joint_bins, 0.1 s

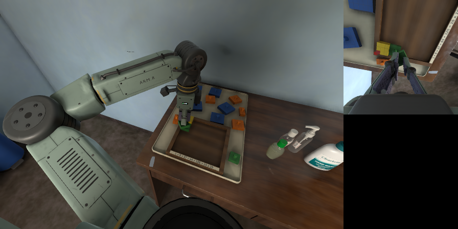R joints -79 100 74 122 -107 -98 34, 602 109 92, 0 0 -100, -98 -18 0, 11. Torso joints 567. Base. Camera 231 27 517, 65 23 -73, 34 -94 0

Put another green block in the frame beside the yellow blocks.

133 128 129 125 129 127 140 15 128 128 128 128
